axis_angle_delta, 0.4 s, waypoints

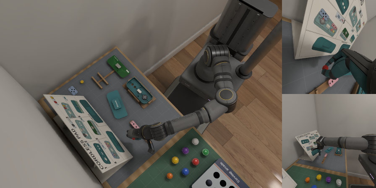R 595 -89 59, 0 0 -100, 39 -92 0, 6, tips 13 25 104, 13 49 105, 5 37 55. Base. Camera 802 76 1275, -31 -21 -93, -61 79 3

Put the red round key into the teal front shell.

position: -9.9 -7.5 1.5; rotation: 0.01 0.01 1.00 23.7; gripper: 0.0; thumb: 0.1 1.1 -0.3; index: 0.2 -1.0 -0.4; middle: 0.0 0.0 -0.1
base: 0.0 0.1 0.0
